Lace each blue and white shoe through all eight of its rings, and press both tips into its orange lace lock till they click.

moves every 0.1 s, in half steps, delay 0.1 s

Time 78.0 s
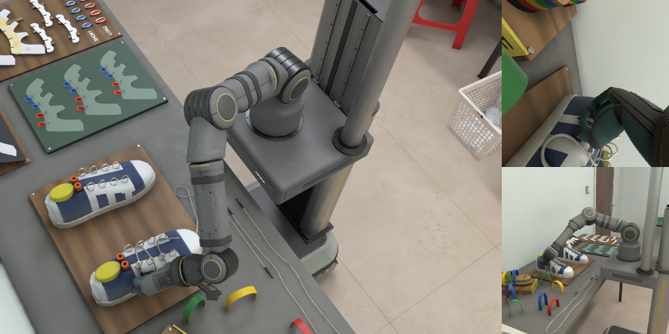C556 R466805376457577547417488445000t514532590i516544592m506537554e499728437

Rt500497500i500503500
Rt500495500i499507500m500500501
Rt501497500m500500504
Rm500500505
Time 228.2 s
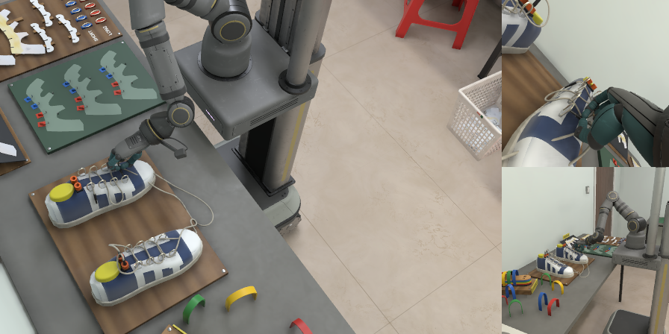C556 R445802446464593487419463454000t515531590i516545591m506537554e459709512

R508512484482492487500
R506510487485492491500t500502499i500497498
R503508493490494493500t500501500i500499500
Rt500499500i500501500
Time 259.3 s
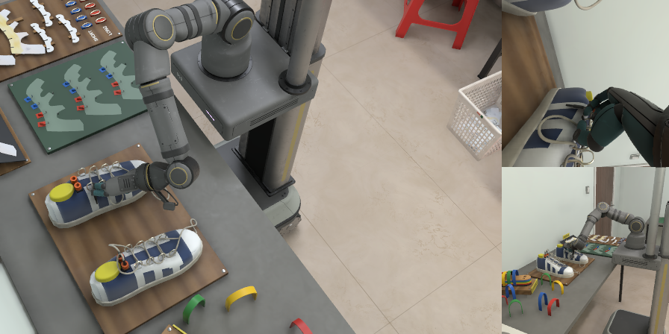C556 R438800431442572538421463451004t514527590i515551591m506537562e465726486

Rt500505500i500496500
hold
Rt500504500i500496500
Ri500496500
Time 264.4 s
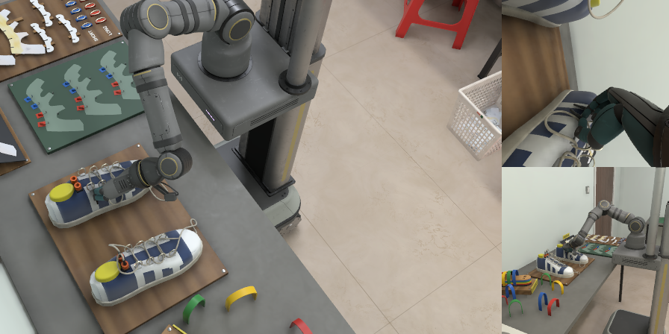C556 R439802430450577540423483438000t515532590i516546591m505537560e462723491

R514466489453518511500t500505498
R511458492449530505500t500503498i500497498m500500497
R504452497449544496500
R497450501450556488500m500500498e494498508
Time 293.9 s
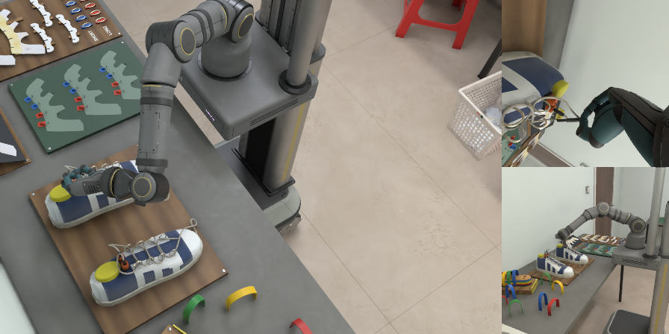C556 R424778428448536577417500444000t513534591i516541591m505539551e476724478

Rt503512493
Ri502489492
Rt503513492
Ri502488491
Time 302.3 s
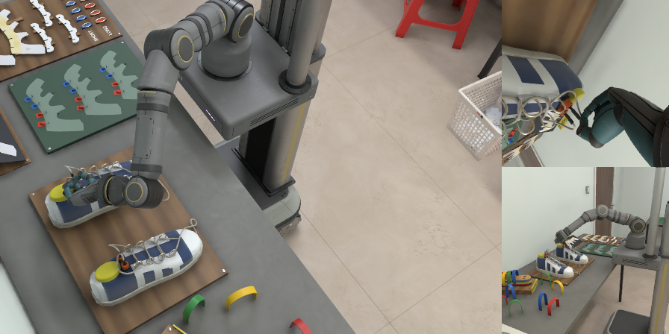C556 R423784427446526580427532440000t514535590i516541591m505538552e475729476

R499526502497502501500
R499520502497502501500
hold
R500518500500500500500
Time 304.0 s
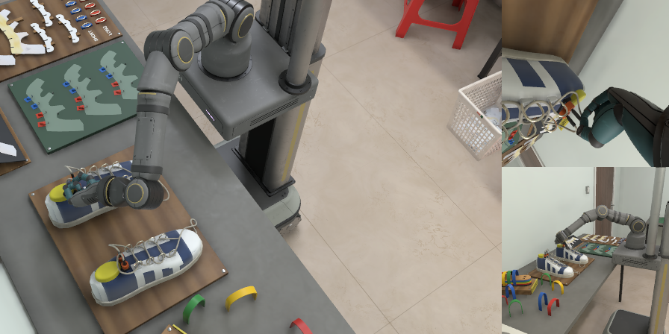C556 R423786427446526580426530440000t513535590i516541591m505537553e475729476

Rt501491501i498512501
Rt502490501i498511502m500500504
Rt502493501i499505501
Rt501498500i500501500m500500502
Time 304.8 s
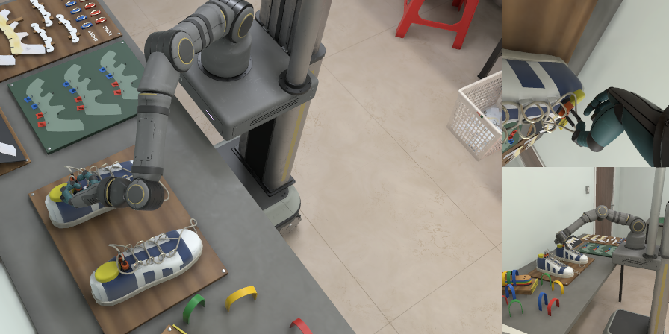C556 R424785426446526580426530440006t515526591i515553592m505536562e476729476

R541478460476506500500
R556464465448514498500
R567454476423520495500t500497500i500503500
R570444502407524485500t499491501i499509500
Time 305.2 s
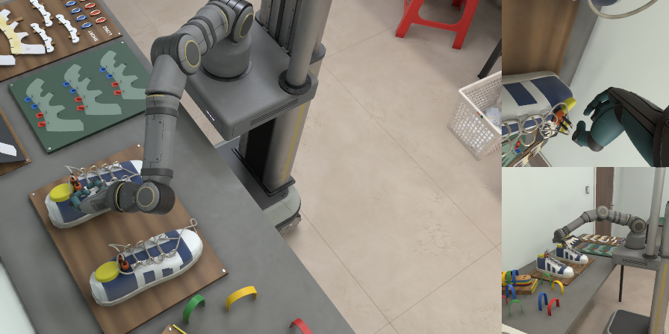C556 R432782420450541576423519439006t515526590i515553592m505536562e479730474

R570442529406520474500t498487501i498512499e474374603
R578438561409514459500i499510500e480354645
R589436584413508450500t499494499e509350679
R590442591424504451500
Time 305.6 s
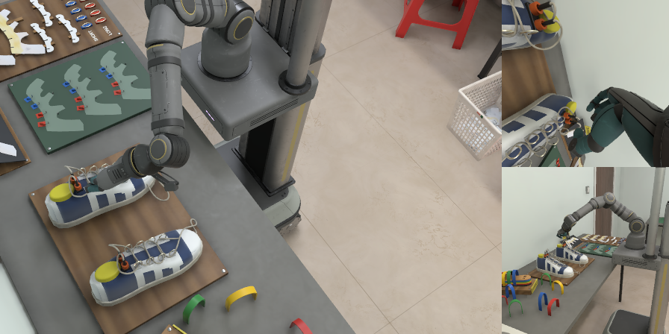C556 R445773424468583546418500443024t513514591i513564591m505536562e475709489

R581456582440502459500
R551478555464500472500
hold
R504500506496500494500
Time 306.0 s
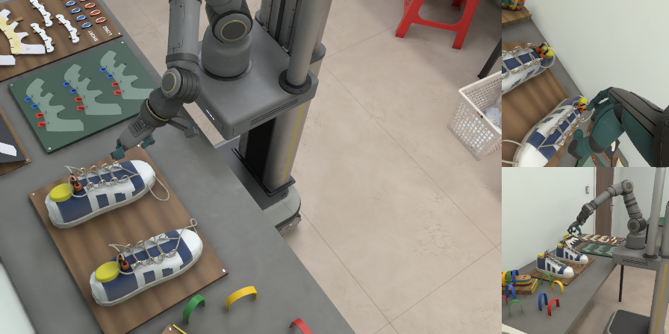C556 R458767435489598515417499444025t513513590i514566592m505536562e486689516

R497500501
hold
hold
hold
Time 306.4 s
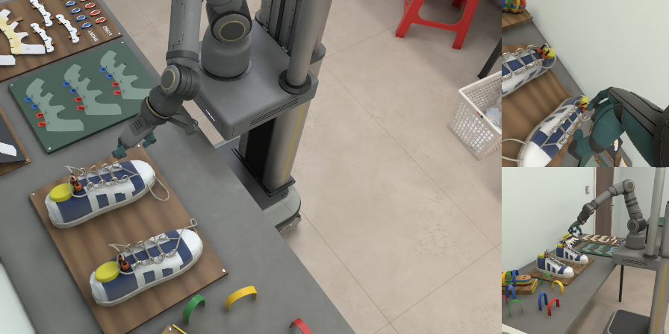C556 R459767436490598514417500444025t513513590i514566592m505536562e488688518

hold
hold
hold
hold
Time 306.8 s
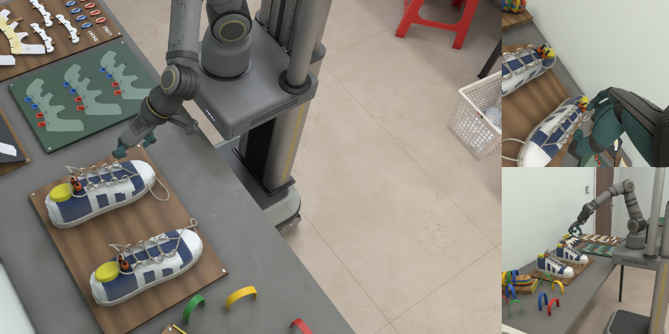C556 R459767436490598515417500444025t513513590i514566592m505536562e488688518

hold
hold
hold
hold
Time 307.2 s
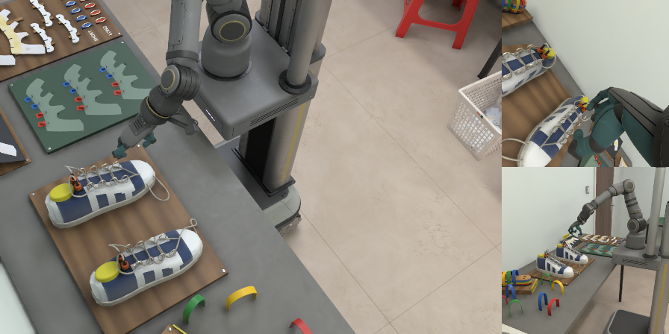C556 R459767436490598515417500444025t513513590i514566592m505536562e488688518

done
